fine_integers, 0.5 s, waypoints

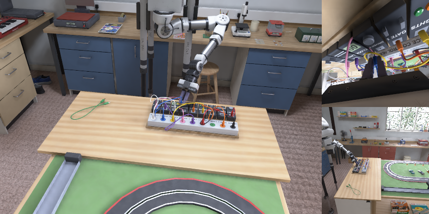R 599 165 83, 67 -25 -70, 35 94 0, 12. Base. Camera 1780 203 890, -80 -11 -58, -15 99 2
59919,16489,8265,4268,23192,-1717,1174,0,0,0

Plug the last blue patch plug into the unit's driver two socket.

60284,16747,7465,4344,23705,-1647,0,5,11,2
